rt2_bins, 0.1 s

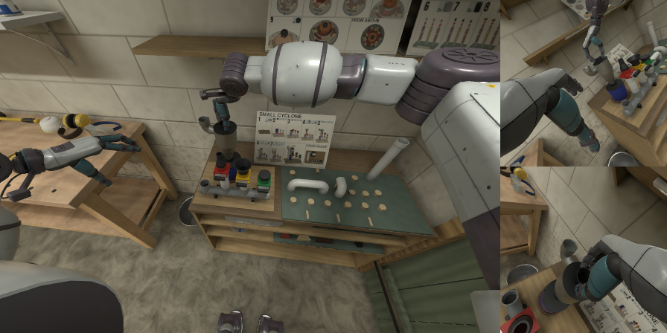R 693 179 353, 0 1 -100, 86 50 1, 38, tips 21 29 153, 30 88 154, 5 87 154. L 444 482 335, 36 -20 -91, -79 45 -41, 119, tips 21 14 152, 30 -130 154, 6 -130 154. Base. Camera 121 8 754, 65 7 -75, 11 -99 0

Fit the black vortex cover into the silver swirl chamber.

0 128 128 124 128 128 128 206 128 129 128 128 127 128 128 127 127 128 128 128 128 128 128 0 128 128 128 128 128 128 128 128 128 128 128 128
